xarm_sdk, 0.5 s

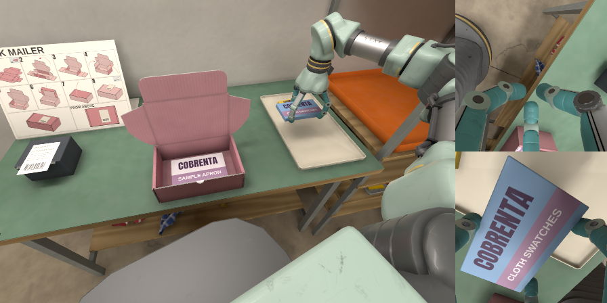R 468 -522 113, 0 0 -100, -96 27 0, 105, tips 0 -67 147, 49 29 147, -49 29 147. L 371 271 191, 21 0 -98, 69 71 15, 14, tips 0 15 146, 13 -8 146, -13 -8 147. Base. Head -28 48. Camera 95 -38 531, 59 -31 -74, -47 -88 0
right.set_servo_cartesian([468.2, -522.0, 112.7, -179.7, -0.1, -105.9])
right.set_gripper_position(627)
right.move_thumb(0.0, -67.3, 146.7)
right.move_index(48.9, 28.9, 146.9)
right.move_middle(-49.3, 28.7, 146.9)
left.set_servo_cartesian([370.7, 270.9, 190.7, 171.4, 8.2, 134.2])
left.set_gripper_position(86)
left.move_thumb(0.0, 15.2, 146.4)
left.move_index(13.1, -7.7, 146.2)
left.move_middle(-13.1, -7.5, 146.6)
base.move(0.0, 0.0, 0.0)
head.move(-28.0, 47.9)

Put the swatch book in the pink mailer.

right.set_servo_cartesian([373.9, -393.1, 117.3, -180.0, 0.0, -105.9])
right.set_gripper_position(535)
right.move_thumb(0.0, -57.7, 147.2)
right.move_index(47.9, 22.9, 146.9)
right.move_middle(-47.0, 22.3, 146.9)
left.set_servo_cartesian([370.5, 270.8, 190.8, 171.4, 8.2, 134.2])
left.move_thumb(0.0, 15.3, 146.4)
left.move_index(13.5, -7.8, 146.2)
left.move_middle(-13.0, -7.6, 146.6)
head.move(-27.9, 47.9)
